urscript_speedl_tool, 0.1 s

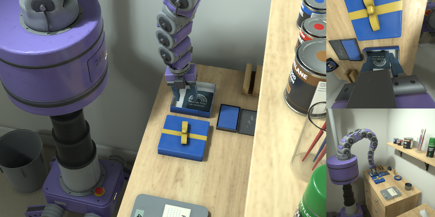R 77 1123 1030, 20 98 -4, -96 21 16, 49. Camera 1212, 0 76 66, 100 0 0

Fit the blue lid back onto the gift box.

speedl(in_tool([0.226, -0.020, -0.021, -0.38, -0.02, -0.18]), a=5)
rq_move(129)
